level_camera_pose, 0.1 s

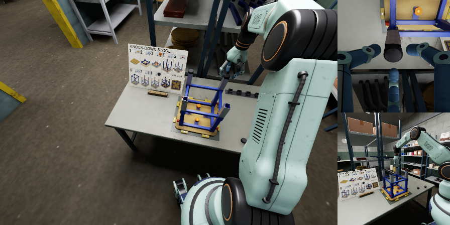R 329 464 561, -1 100 -1, -74 -1 67, 47, tips 0 -31 146, 27 15 146, -27 16 146. Base. Camera 783, 0 84 55, 100 0 0
R582616390499600499426499567047t500500500i500500500m500500500 B500500500

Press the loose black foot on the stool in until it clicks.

R582613391499600500426500567047
